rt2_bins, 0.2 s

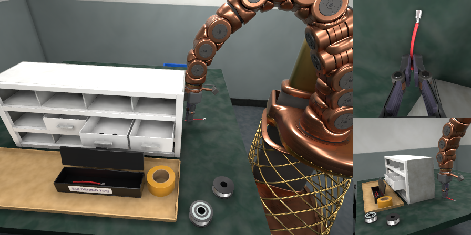R 133 -494 15, 3 -4 -100, 79 61 0, 4. Camera 829 -312 510, -78 -27 -57, -34 94 3

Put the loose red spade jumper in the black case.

0 128 127 130 128 128 128 255
